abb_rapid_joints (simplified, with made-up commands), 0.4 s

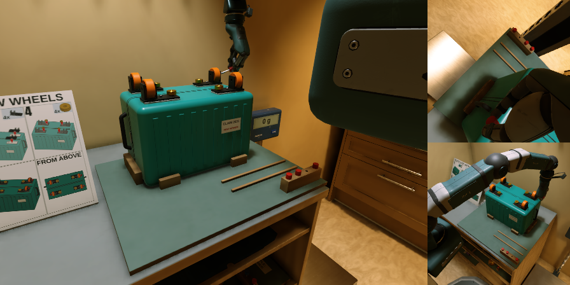R joints 24 68 44 75 165, 681 -285 297, 51 -6 -86, -84 15 -52, 3, tips 16 34 125, 16 60 125, 7 45 63. Torso joints 853. Base. Camera 57 334 399, 69 -60 -41, -65 -76 1
MoveAbsJ [24.2,67.7,43.8,74.6,164.7], v10, fine, tool0;
g_MoveTo 3.0;
Set_thumb [16.1,34.3,124.5];
Set_index [15.8,59.9,125.4];
Set_middle [6.7,44.8,62.8];
Set_torso [852.6];
Set_base [0.0,0.0,0.0];

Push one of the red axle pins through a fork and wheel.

MoveAbsJ [23.6,67.5,43.9,74.6,165.3], v20, fine, tool0;
g_MoveTo 0.0;
Set_thumb [17.4,44.2,121.6];
Set_index [17.5,51.0,122.6];
Set_middle [6.7,44.8,62.7];
Set_base [0.1,0.0,0.0];
